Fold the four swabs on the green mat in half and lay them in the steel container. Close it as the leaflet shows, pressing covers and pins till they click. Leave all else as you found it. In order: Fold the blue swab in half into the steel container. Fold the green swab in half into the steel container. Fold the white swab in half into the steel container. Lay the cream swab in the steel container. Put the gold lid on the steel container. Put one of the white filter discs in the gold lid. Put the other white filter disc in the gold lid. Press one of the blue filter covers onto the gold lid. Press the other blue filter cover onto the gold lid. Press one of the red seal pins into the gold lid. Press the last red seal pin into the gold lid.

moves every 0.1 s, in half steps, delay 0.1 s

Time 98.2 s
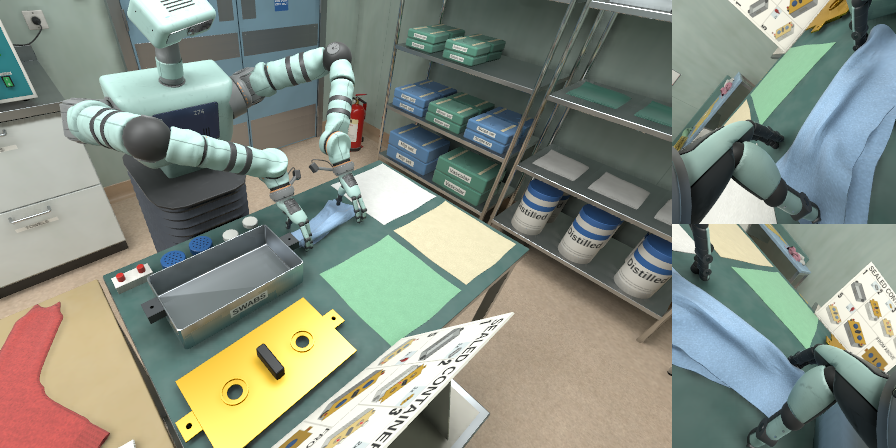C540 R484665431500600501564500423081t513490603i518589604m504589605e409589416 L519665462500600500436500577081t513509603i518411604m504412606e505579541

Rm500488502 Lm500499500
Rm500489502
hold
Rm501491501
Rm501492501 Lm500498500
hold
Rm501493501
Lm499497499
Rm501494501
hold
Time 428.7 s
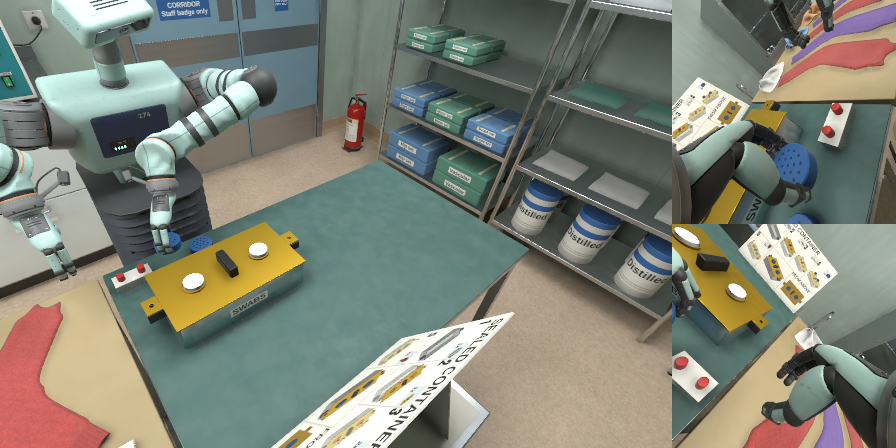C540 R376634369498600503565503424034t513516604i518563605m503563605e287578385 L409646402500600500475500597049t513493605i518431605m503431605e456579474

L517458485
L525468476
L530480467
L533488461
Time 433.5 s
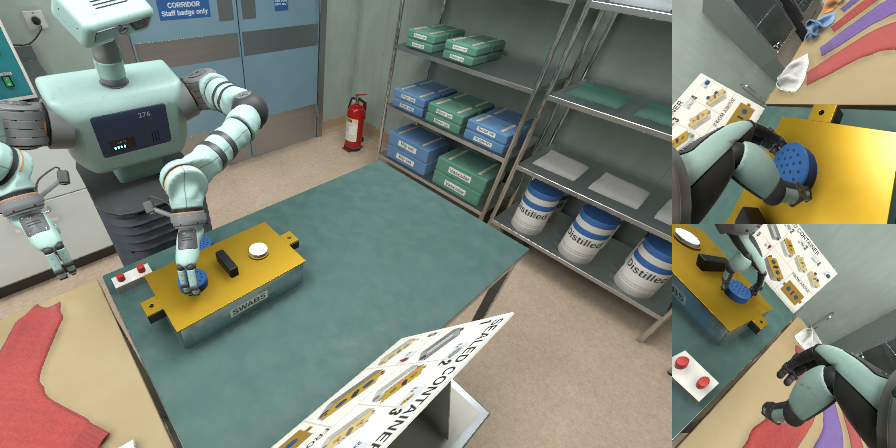C540 R376634369498600502565503424034t513516604i518563605m503563605e287578385 L434645372500600500475500597049t514493605i518431605m503431605e451592466

L502518502
L501518504
hold
L499520504
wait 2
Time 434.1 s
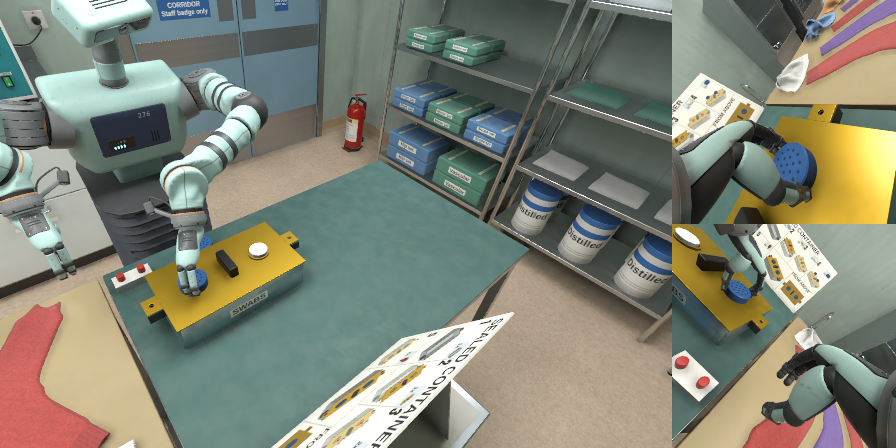C540 R376634369498600502565503424034t513516604i518563605m503563605e288578384 L434646372500600499475500597049t514493605i518431605m503431605e451593466

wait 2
L502508502
L501514504
hold
L499512504
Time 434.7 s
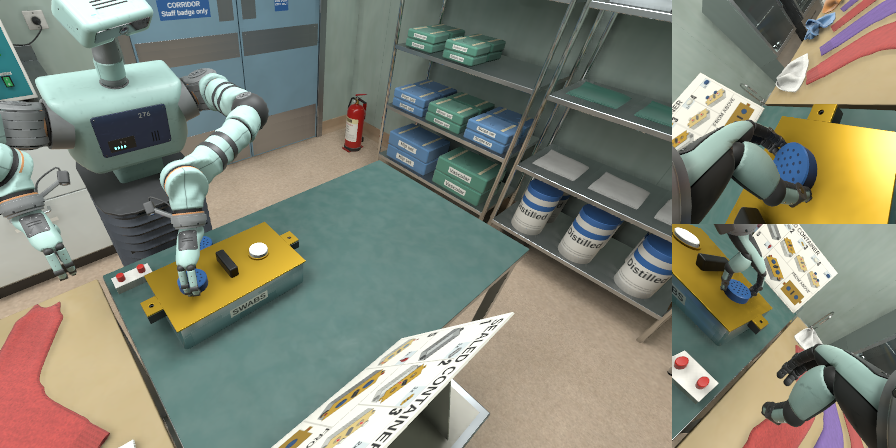C540 R376634369498600502565503424034t513516604i518563605m503563605e288578384 L434646372500600500475500597049t514493605i518431605m503432605e451593466

L499510504
L499506504
L499504504
L499502504
L499500504
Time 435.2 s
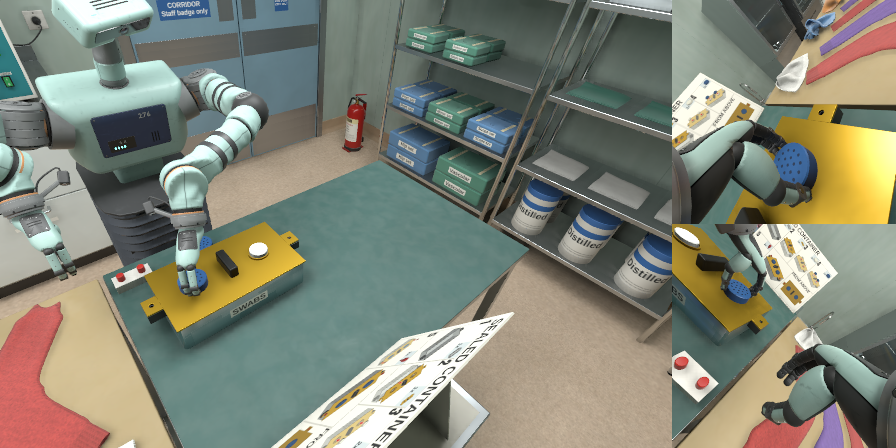C540 R376634369498600502565503424034t513516604i518563605m503563605e288578385 L434645372500600500475500597049t514493605i518431605m503432605e451593466

hold
L499500504
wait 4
L501498504
hold
L499496504
L499492504
hold
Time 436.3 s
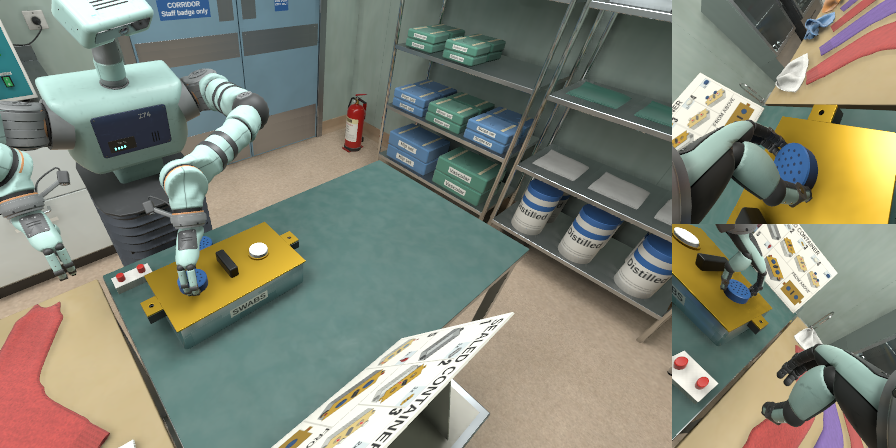C540 R376634369498600503565503424034t513516604i518563605m503563605e287578385 L434645372500600500475500597049t514493605i518431605m503432605e451592466

L499492504
hold
hold
hold
hold
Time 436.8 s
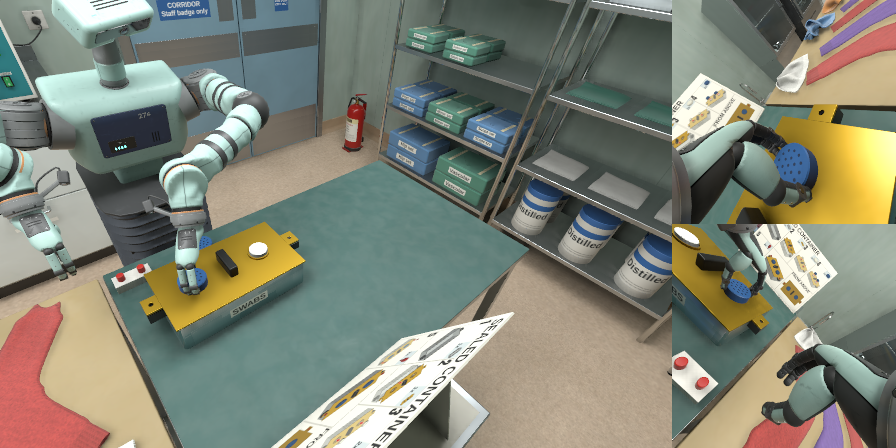C540 R376634369498600503565503424034t513516604i518563605m503563605e287578385 L434645372500600500475500597049t514493605i518431605m503432605e451592466

hold
L501498504
L501500504
L499500504
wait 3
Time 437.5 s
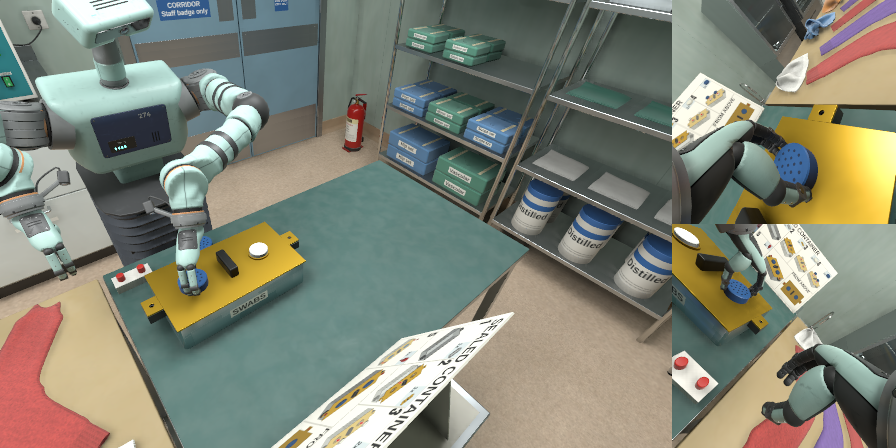C540 R376634369498600503565503424034t513516604i518563605m503563605e287578385 L434645372500600500475500597049t514493605i518431605m503432605e451592466

Lt502468493i499520496m500511497
Lt500489499i500507499m500504499
Lt500501500i500499500m500499500
Lt500501500i500499500
Lt500502500i500498500m500498500
Lt500501500i500498500m500498500
Lt500505499i500495500m500494500
Lt500508499i500490500m500490500
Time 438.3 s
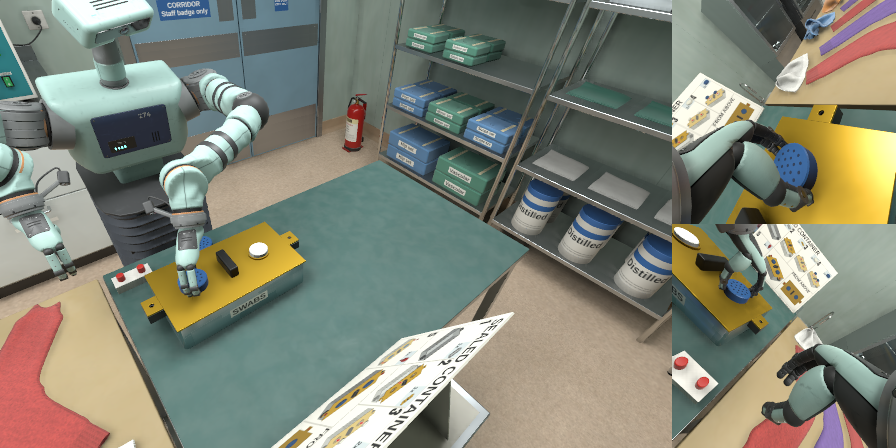C540 R376634369498600503565503424034t513516604i518563605m503563605e287578385 L434645372500600500475500597056t514497604i518428605m503429605e451592466

Lt499505500i500493500m500492500
Lt499502501i500497500m500496500
Lt499499501
Lt500498500
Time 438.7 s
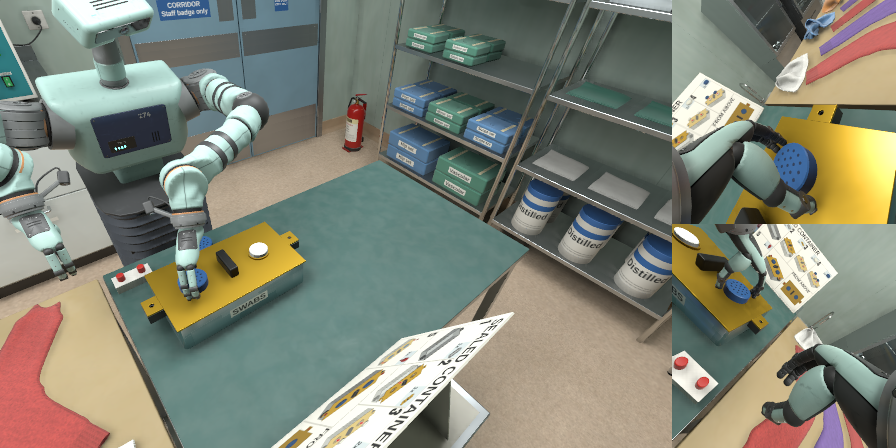C540 R376634369498600503565503424034t513516604i518563605m503563605e287578385 L434645372500600500475500597070t513503604i518420605m503420605e451592466

hold
Lt500499500
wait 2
L501494504
L501490504
L499488504
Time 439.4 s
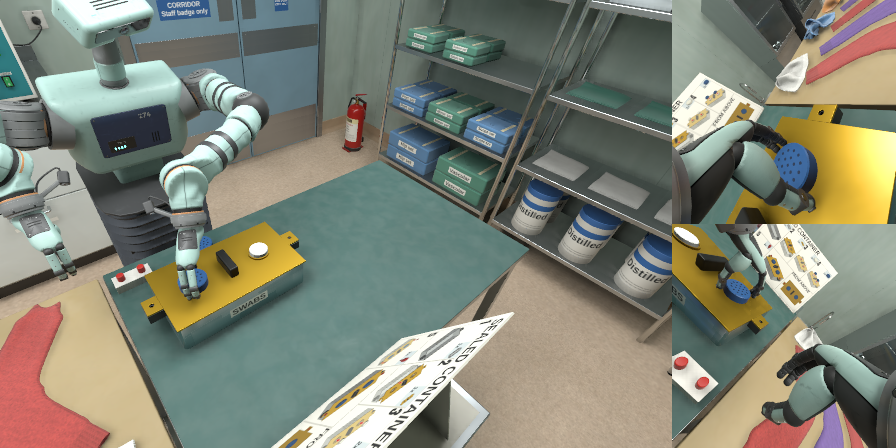C540 R376634369498600503565503424034t513516604i518563605m503563605e287578385 L434645372500600500475500597068t513501605i518420605m503420605e451592466

L499490504
L500492502
hold
hold
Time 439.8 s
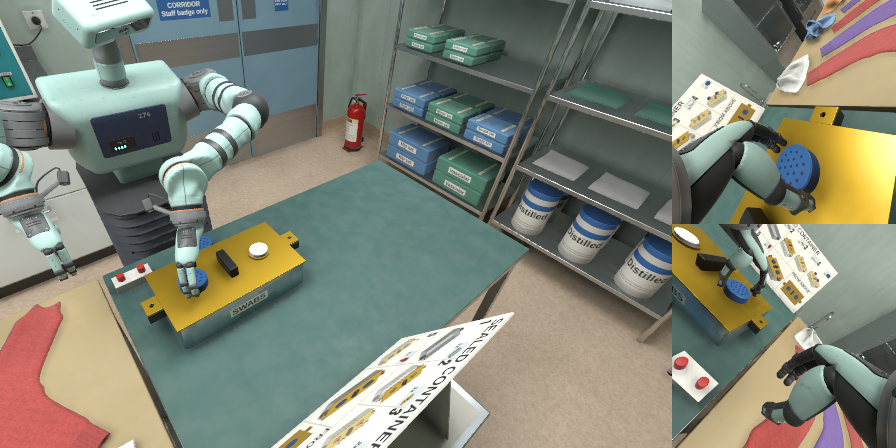C540 R376634369498600503565503424034t513516604i518563605m503563605e287578385 L434644372500600500475500597068t513501605i518420605m503420605e451592466

hold
L499488508
L498476510
L498466512
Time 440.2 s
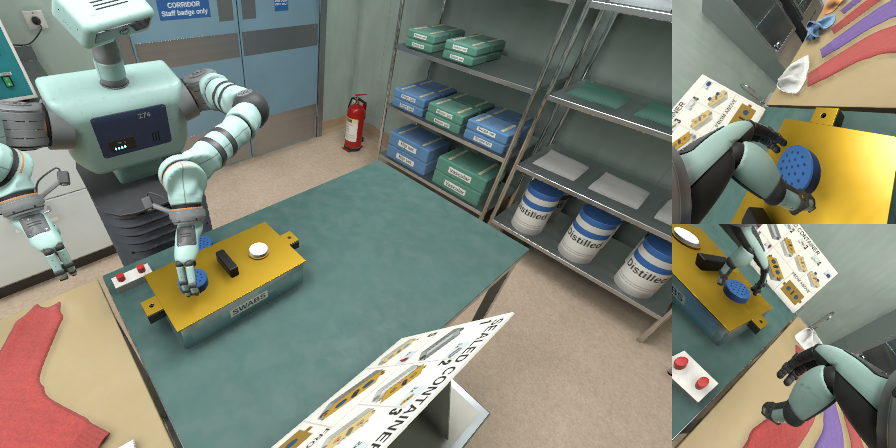C540 R376634369498600503565503424034t513516604i518563605m503563605e287578385 L434642373500600500475500597068t513501605i518420605m503420605e451591466

L493464519
L490470535
L487480549
L485492560
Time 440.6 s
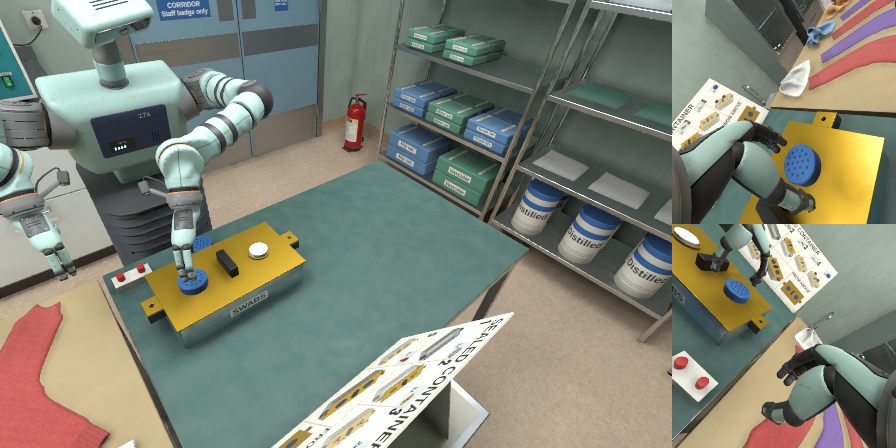C540 R376634369498600503565503424034t513516604i518563605m503563605e287578385 L432636378500600500475500597068t513501605i518420605m503420605e454586469

L482500566
L482502566e523480532
L482504566
L482504568
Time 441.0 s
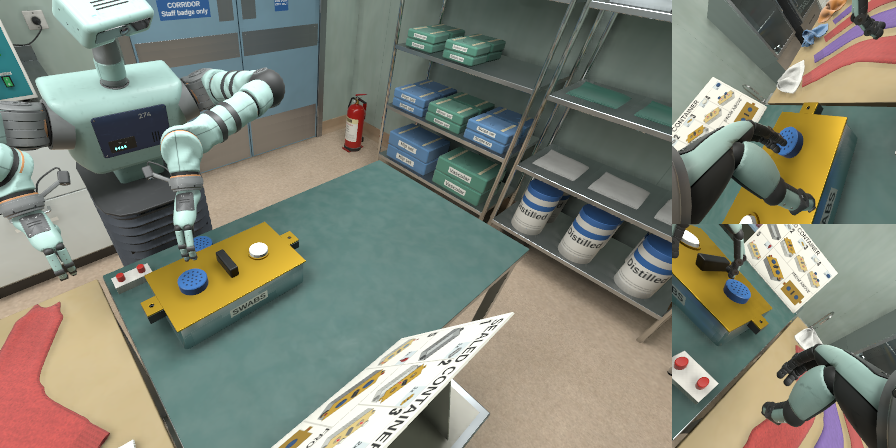C540 R376634369498600503565503424034t513516604i518563605m503563605e287578385 L428636392500600499475501597068t513501605i518420605m503420605e460581477

L482504568
L482504568
L484506566
L486514558
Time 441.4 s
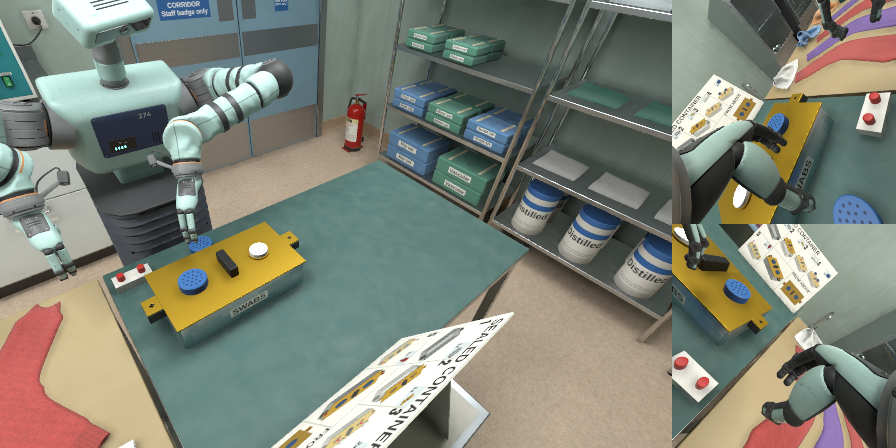C540 R376634369498600503565503424034t513516604i518563605m503563605e287578385 L425638406500600499475501597068t513501605i518420605m503420605e465578485

L487524549
L490538537
L493546527
L495546519
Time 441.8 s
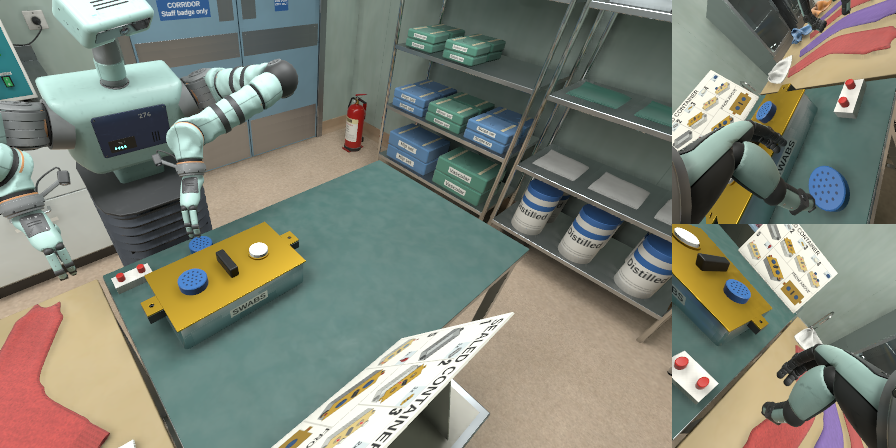C540 R376634369498600503565503424034t513516604i518563605m503563605e287578385 L422645415500600500475500597068t513501605i518420605m503420605e468579489

L498542514
L499532508
L499522506
L499510506
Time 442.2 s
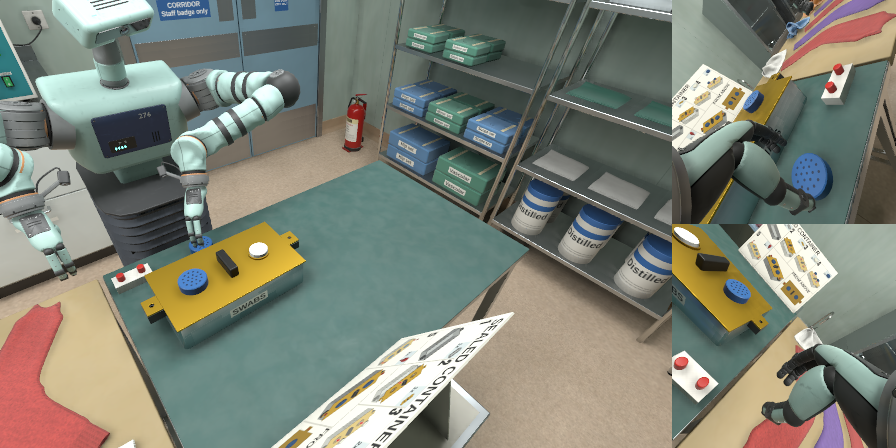C540 R376634369498600503565503424034t513516604i518563605m503563605e287578385 L422654417500600500475500597068t513501605i518420605m503420605e469585488

hold
hold
L500496502
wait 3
L500498500
hold
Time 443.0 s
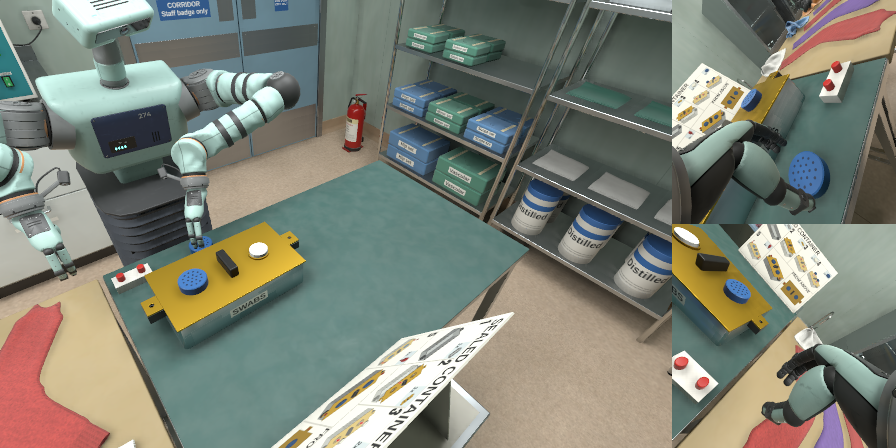C540 R376634369498600503565503424034t513516604i518563605m503563605e287578385 L422655418500600500475500597068t513501605i518420605m503420605e469586488

hold
hold
L499500504
L499502504
L500506502
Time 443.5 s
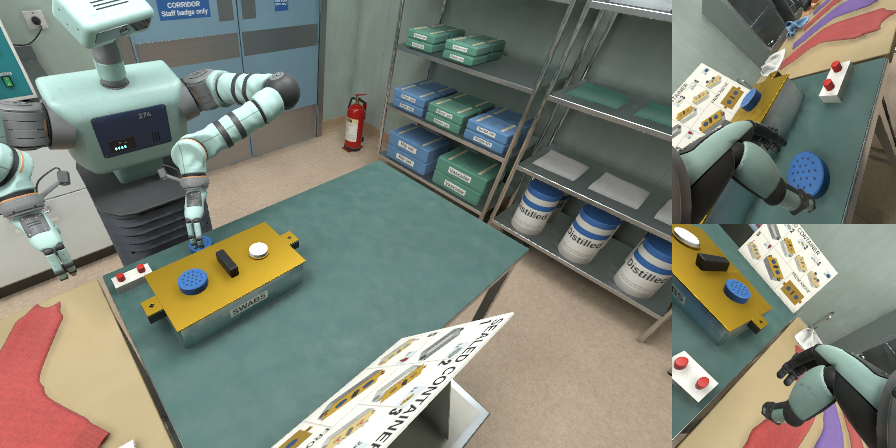C540 R376634369498600503565503424034t513516604i518563605m503563605e287578385 L421655418500600500475500597068t513501605i518420605m503420605e469586487

L500510502
L500514502
L500516502
L500518502
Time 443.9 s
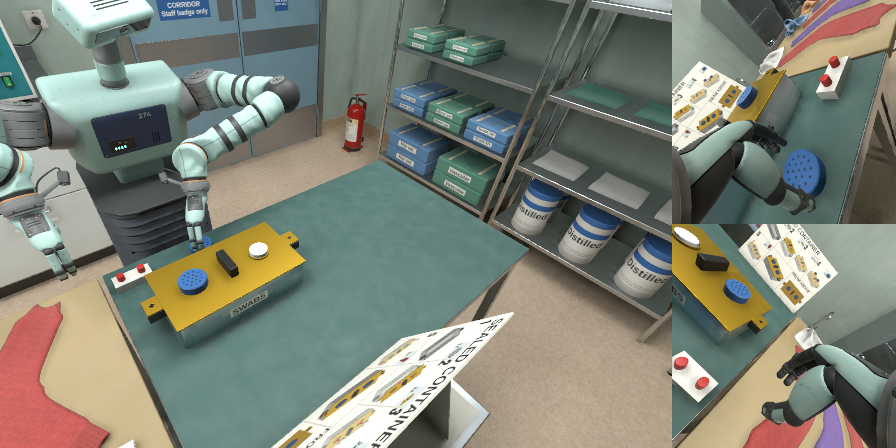C540 R376634369498600503565503424034t513516604i518563605m503563605e287578385 L421658417500600500475500597068t513501605i518420605m503420605e469589487

L500516502
L500514502
L500512502
L500508502
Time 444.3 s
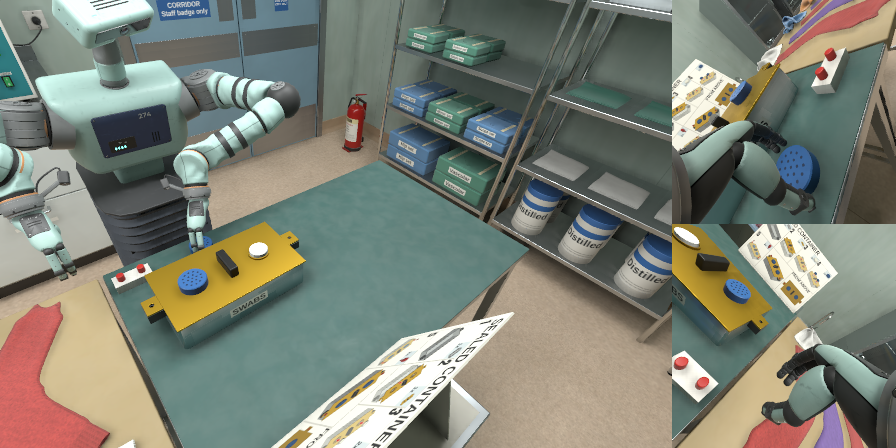C540 R376634369498600503565503424034t513516604i518563605m503563605e287578385 L421663417500600500475500597068t513501605i518420605m503420605e469592486

L500504502e497500495
hold
hold
hold
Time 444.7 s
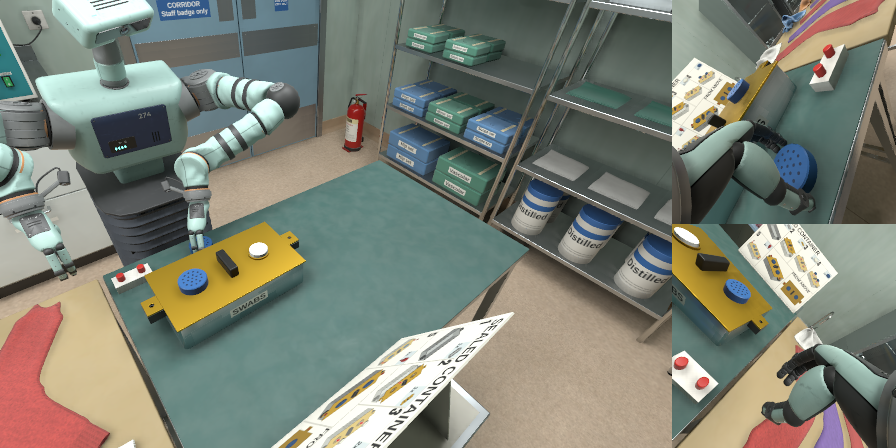C540 R376634369498600503565503424034t513516604i518563605m503563605e287578385 L421664417500600500475500597068t513501605i518420605m503420605e469592485

Lt500495500i499505500m500505500
hold
Li500505500m500505500
Lt500496500i500505500m500505500
Lt500495500i500505500m500505500
Li500505500m500505500
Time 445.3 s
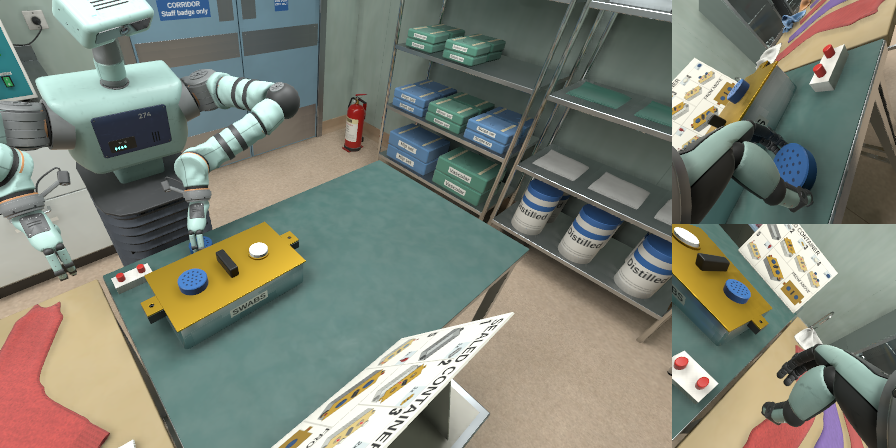C540 R376634369498600503565503424034t513516604i518563605m503563605e287578385 L421664417500600500475500597057t513496605i518426605m503426605e469592485

Lt500501500i500501500m500505500
Lt500493500i500504500m500502500
Lt501476498i500514499m501506499
Lt503461491i499523496m501510498
Lt503458488i499527494m501513497
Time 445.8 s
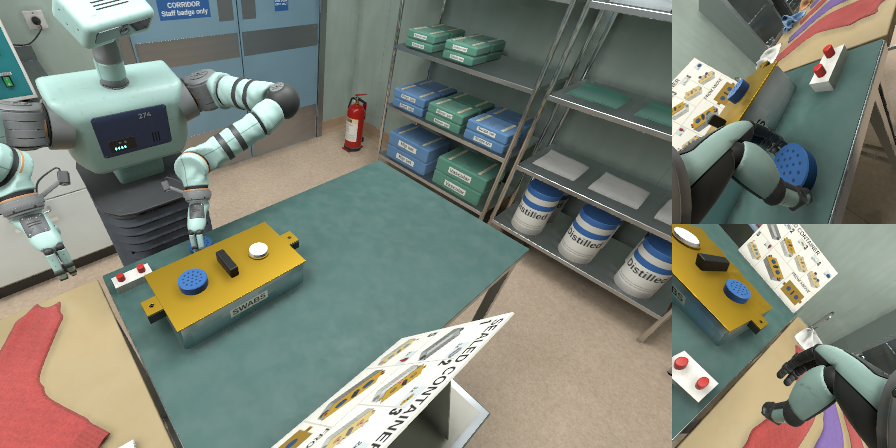C540 R376634369498600503565503424034t513516604i518563605m503563605e287578385 L421664417500600500475500597052t513494605i518429605m503430605e469592485

Li499528494m500515497
Lm500516496
Li499529493
Lt504460487
L499492504
L499484504
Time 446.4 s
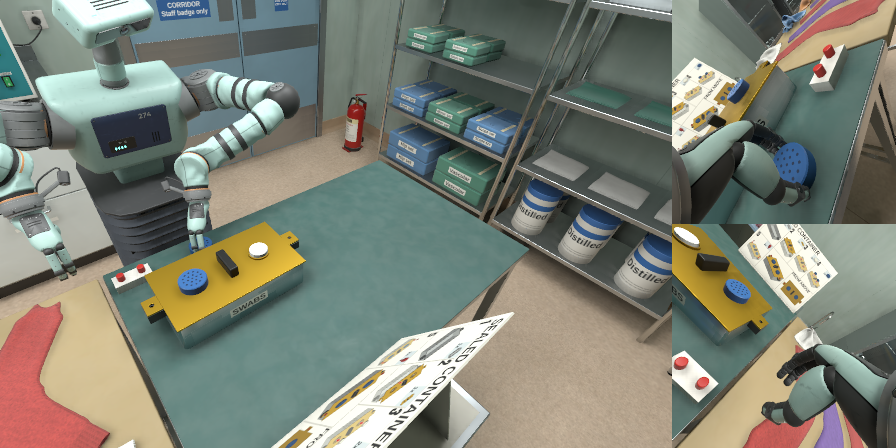C540 R376634369498600503565503424034t513516604i518563605m503563605e287578385 L421664417500600500475500597049t512492605i518429605m503430605e469592485

L502474502
L504464501
L504454503
L504444503
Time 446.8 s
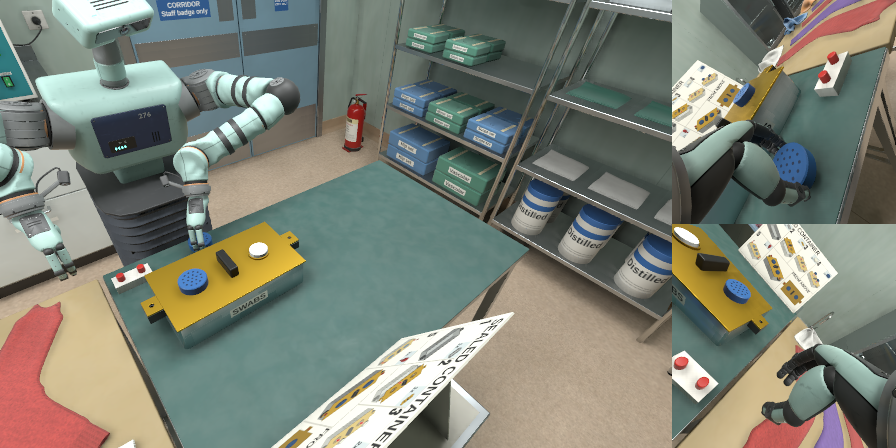C540 R376634369498600503565503424034t513516604i518563605m503563605e287578385 L422659417500600500475500597049t513492604i517429605m503430605e469589486

L506440501
L508440501
L513444498
L517450495
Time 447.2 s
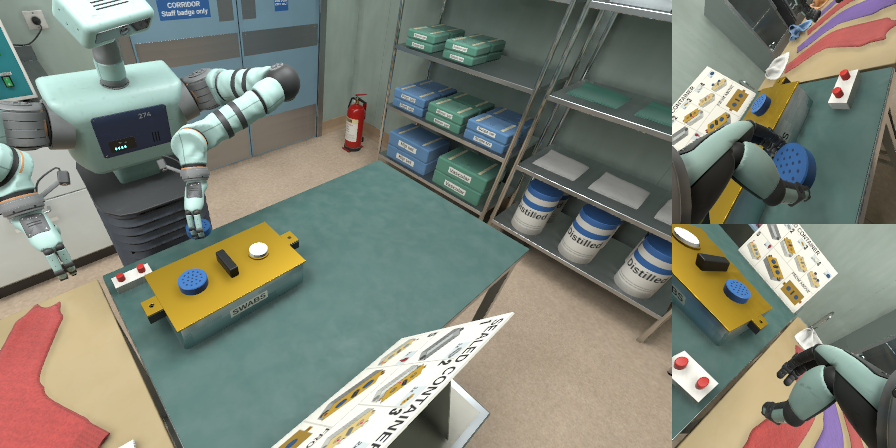C540 R376634369498600503565503424034t513516604i518563605m503563605e287578385 L423647417500600500475500597049t513492604i517429605m503430605e469581490

L526462492
L535472488
L544482483
L550490480
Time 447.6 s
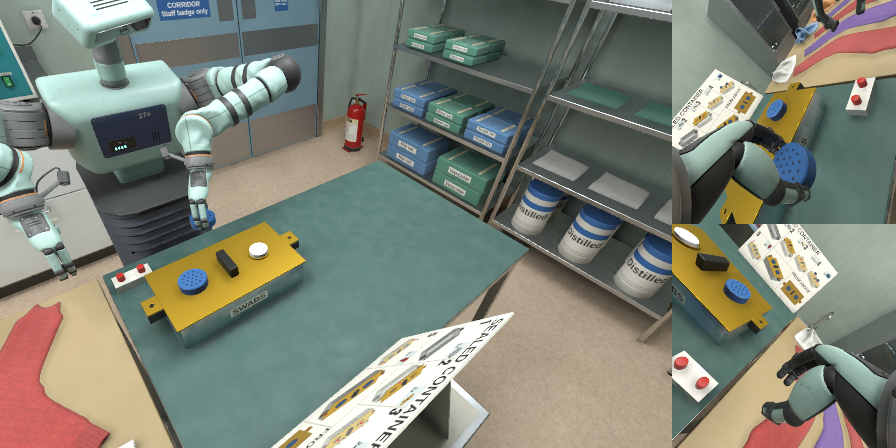C540 R376634369498600503565503424034t513516604i518563605m503563605e287579385 L429638415500600500475500597049t513492604i517429605m503430605e469577494

L552494479498500498500
L555494477
L555492477
L552494479500500500500
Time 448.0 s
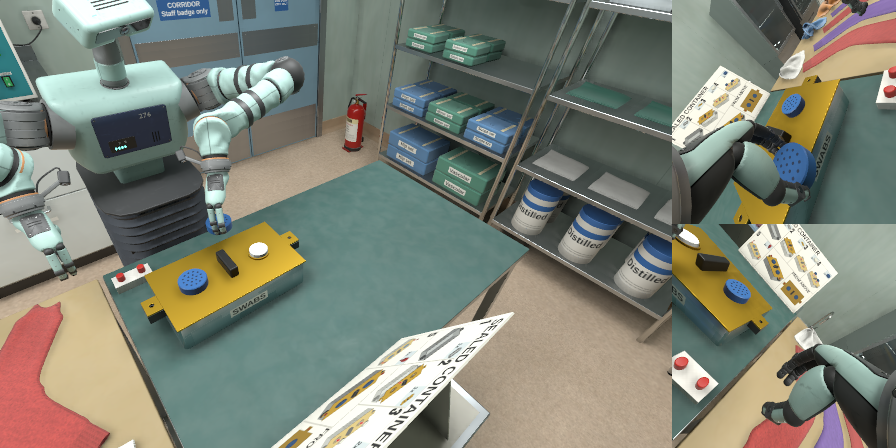C540 R376634369498600502565503424034t513516604i518563605m503563605e287579385 L441637409500600500475500597049t513492604i517429605m503430605e471580496

L552494479
L552494479
L554494479e499510492
L555494477
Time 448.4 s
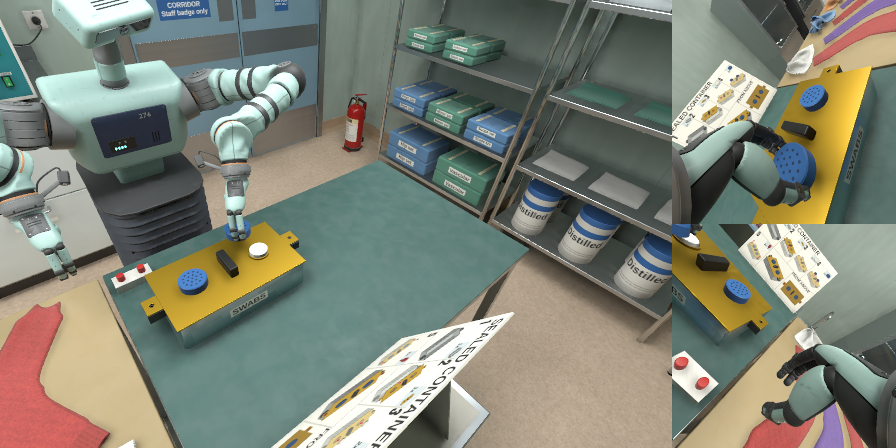C540 R376634369498600502565503424034t513516604i518563605m503563605e287578385 L453636404500600501475499597049t513492604i517429605m503430605e472583496

L544502481
L529514487
L516516493
L507516497
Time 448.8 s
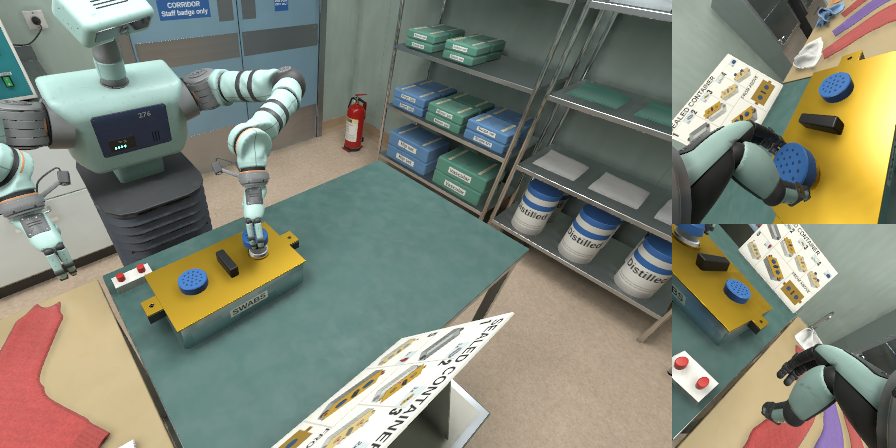C540 R376634369498600502565503424034t513516604i518563605m503563605e287578385 L462638399500600501475499597049t513492604i517429605m503430605e472585494

L500512500
hold
hold
hold
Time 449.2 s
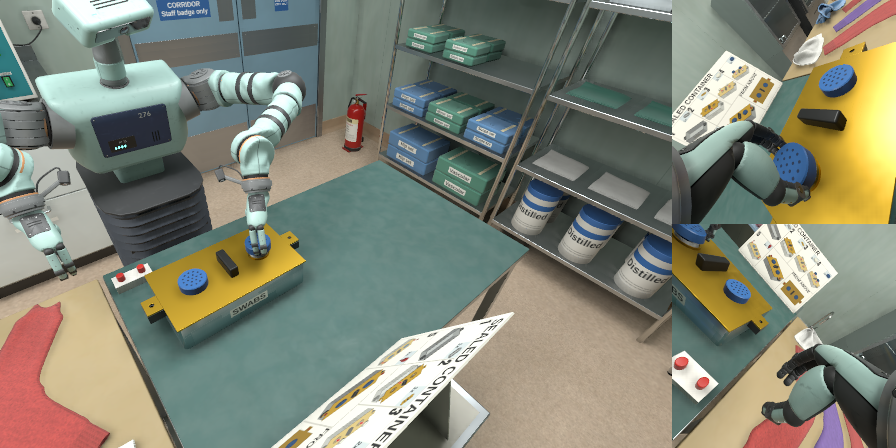C540 R376634369498600502565503424034t513516604i518563605m503563605e287578385 L463641398500600500475500597049t513492604i517429605m503430605e472587493

hold
L500498502
hold
L500500502
L500502502
L500504502
L499504504
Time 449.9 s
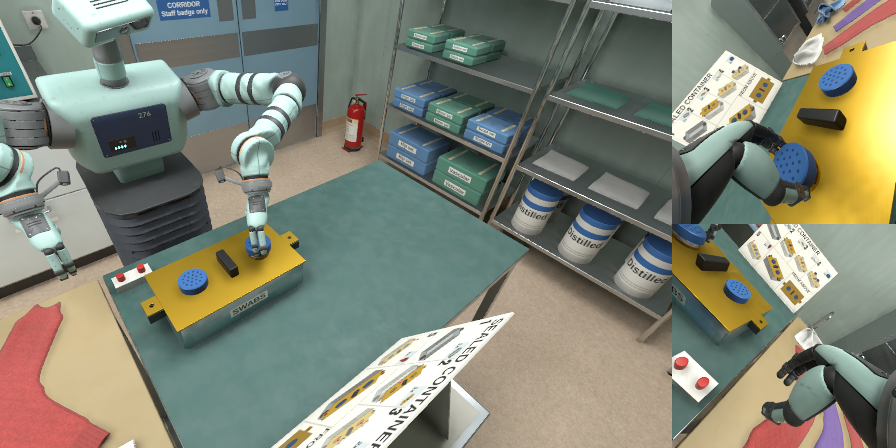C540 R376634369498600502565503424034t513516604i518563605m503563605e287578385 L463642398500600500475500597049t513492604i517429605m503430605e472588493

L499504504
L499506504
L500506502
L500504502
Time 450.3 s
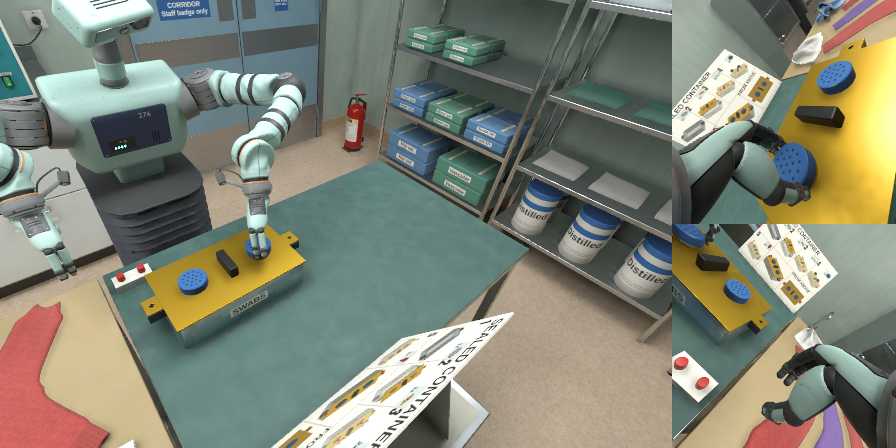C540 R376634369498600502565503424034t513516604i518563605m503563605e287578385 L463643398500600500475500597049t513492604i517429605m503430605e472588493

L500504502
L499504504
L499504504
L500502502
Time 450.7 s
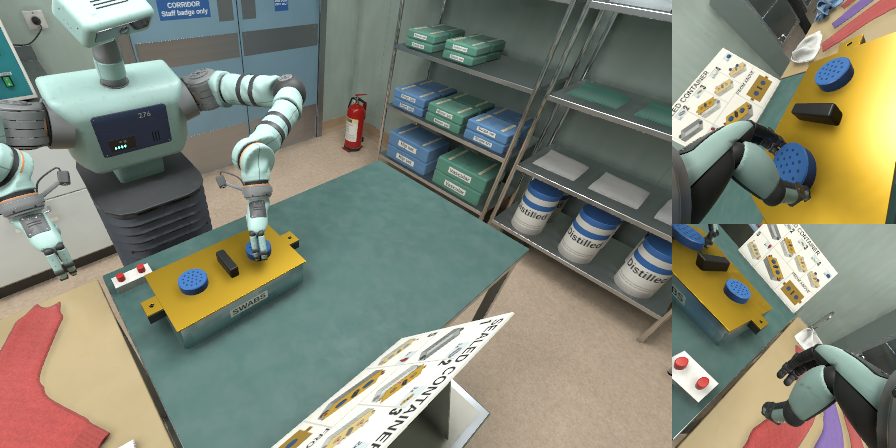C540 R376634369498600503565503424034t513516604i518563605m503563605e287578385 L463645398500600500475500597049t513492604i517429605m503430605e473589493

L500502502
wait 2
L500506502t502459488m501515497
L500510502
L499514504
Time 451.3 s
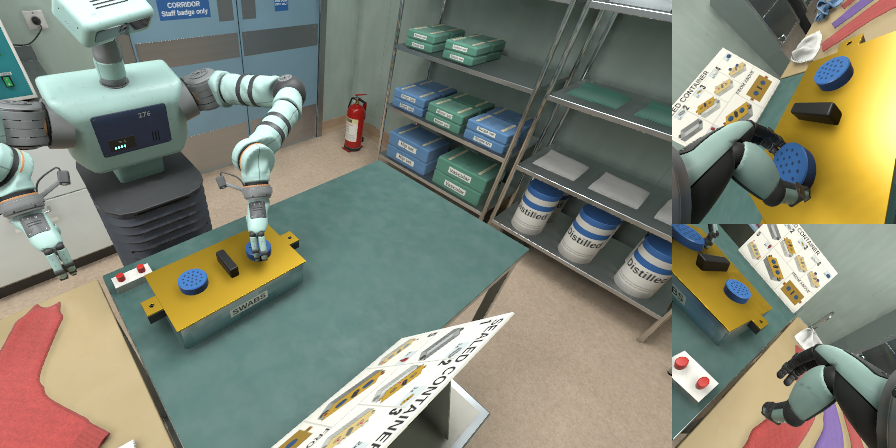C540 R376634369498600502565503424034t513516604i518563605m503563605e287578385 L463645398500600500475500597049t513492604i517430605m503430605e473590493

L501518504
L502518502
L502518502t505459488i500528494m501515497
L501520504
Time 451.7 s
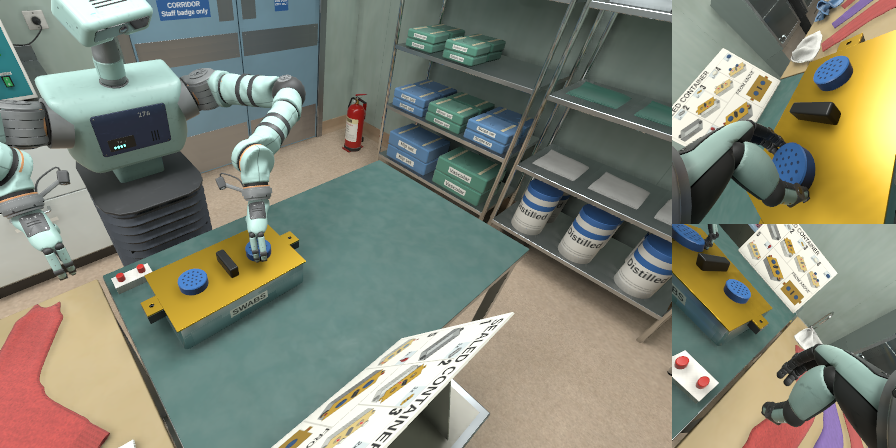C540 R376634369498600502565503424034t513516604i518563605m503563605e288578385 L463646398501600500475501597049t511492604i517430605m503430605e473590493

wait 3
L501522504
L501520504
hold
hold
L502508502
L502514502
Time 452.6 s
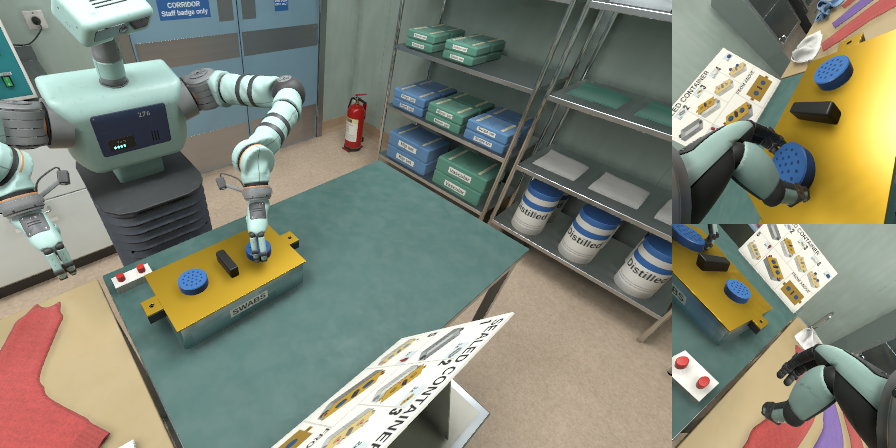C540 R376634369498600502565503424034t513516604i518563605m503563605e288578384 L463646398501600500475501597049t512492604i518430605m503430605e473590492

hold
L499510504
L499508504
L499506504
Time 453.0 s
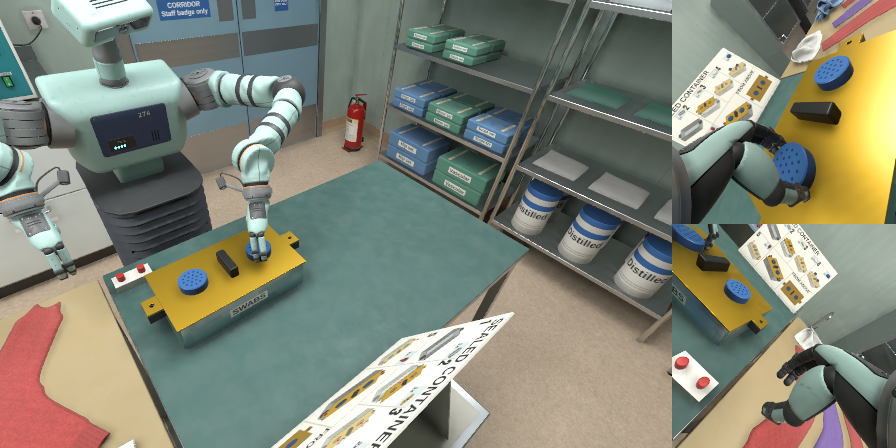C540 R376634369498600502565503424034t513516604i518563605m503563605e288578385 L463646398500600500475500597049t512492604i519430605m503430605e473590492

L499502504
L499500504
L499496504
L499494504
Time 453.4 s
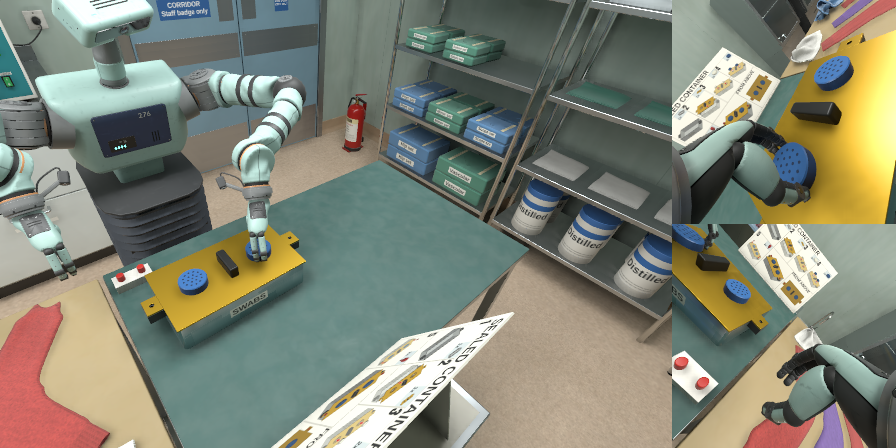C540 R376634369498600502565503424034t513516604i518563605m503563605e287578385 L463646398500600500475500597049t512492604i519430605m503430605e473590493

L499492504
hold
hold
hold
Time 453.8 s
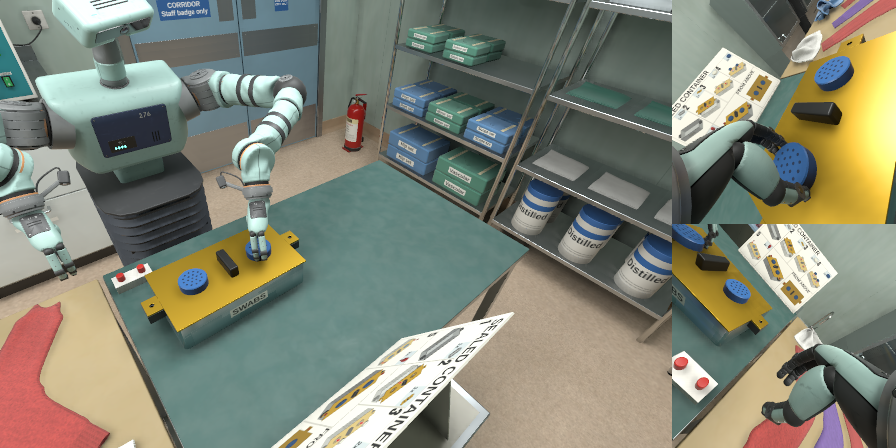C540 R376634369498600502565503424034t513516604i518563605m503563605e287578385 L463645398500600500475500597049t512492604i519430605m503430605e473590493

L500494502
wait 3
L499498504
L500500502
L498500502
L498500502
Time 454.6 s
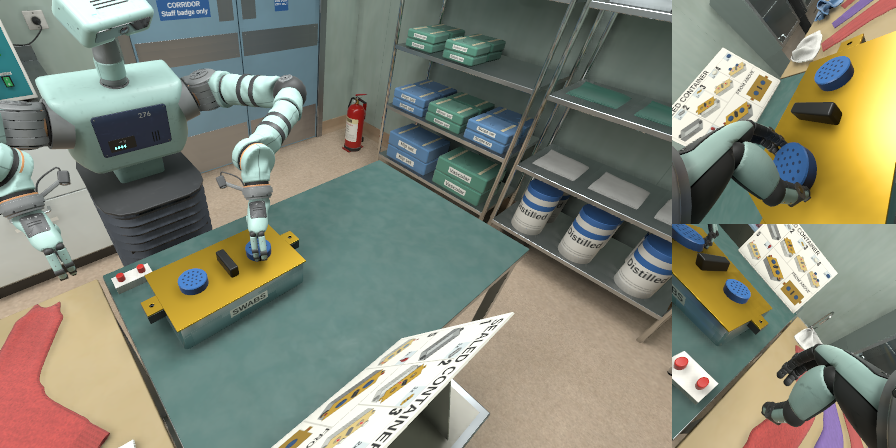C540 R376634369498600502565503424034t513516604i518563605m503563605e287578385 L463645398500600500475500597049t512492604i519430605m503430605e473590493

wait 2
Rt500501500m500499500 Lt501478497i499514499m500508499
Rt500505500i500497500m501498500 Lt500501500i500501500m500501500
Rt500502500i500498500 Li500499500m500499500
Rt500503500 Lt500501500i500499500m500498500
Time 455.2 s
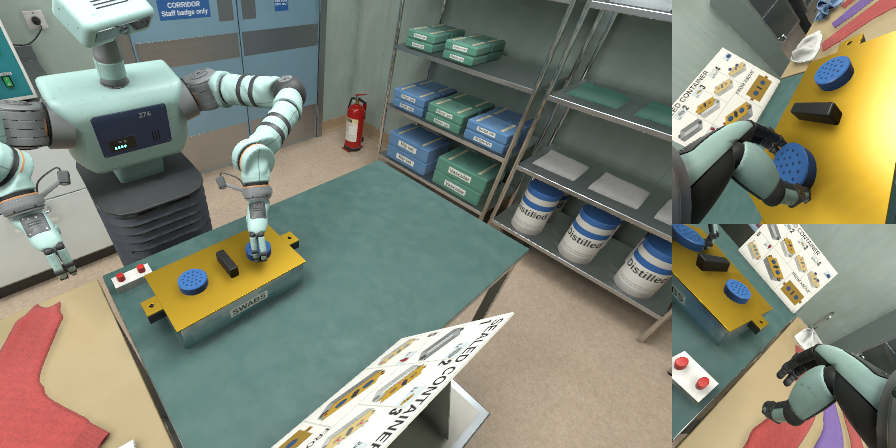C540 R376634369498600502565503424031t513518604i518561605m503562605e287578385 L463645398500600500475500597052t512494604i519429605m503430605e473590493

Rt500509499i499494499m500496499 Lt500501500i500498500m500498500
Rt500501500i500499500m500499500 L499498504t500502500i500497500m500497500
Rt500498500 Lt501508499i500491500m500492500
Rt500495501 Li499491500m500491500
